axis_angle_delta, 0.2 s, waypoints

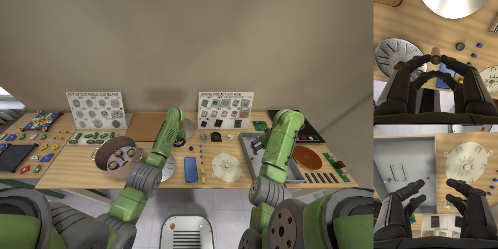R 455 -413 202, 0 0 -100, 0 100 0, 43, tips 18 -30 146, 18 30 146, -18 30 146, -18 -30 146. L 542 53 135, 0 0 -100, 20 -98 0, 15, tips 18 15 146, 18 -16 146, -18 -5 143, -18 5 143. Base. Head 0 49. Camera 112 -2 826, 65 0 -76, 0 -100 0

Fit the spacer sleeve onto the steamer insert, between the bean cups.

right position: 0.0 0.0 0.0; rotation: -1.00 0.06 0.00 0.1; gripper: 4.4; thumb: 0.0 0.0 0.0; index: 0.0 0.1 0.0; middle: 0.0 0.1 0.0; ring: 0.0 0.0 0.0
left position: -0.8 4.0 2.6; rotation: 0.01 0.01 1.00 6.0; gripper: 0.0; thumb: 0.0 -1.8 -0.8; index: 0.0 2.7 -1.3; middle: 0.0 1.7 -0.9; ring: 0.0 -1.7 -0.9
base: 0.0 0.0 0.0
head: -0.2 0.0
